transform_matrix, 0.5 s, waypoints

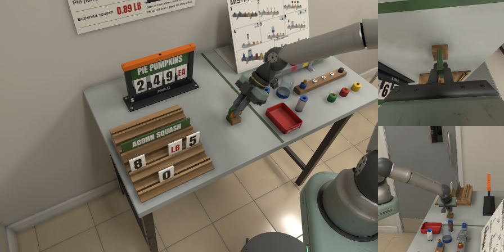R 346 -348 56, 45 36 -82, -63 77 -1, 11. Camera 416 369 807, 8 -63 -77, -98 -17 4
matrix: -0.630 -0.634 0.449 0.346 -0.520 0.774 0.362 -0.348 -0.577 -0.006 -0.817 0.056; gripper: 0.011

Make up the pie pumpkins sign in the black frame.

matrix: -0.632 -0.633 0.448 0.410 -0.520 0.775 0.361 -0.366 -0.575 -0.005 -0.818 0.222; gripper: 0.000
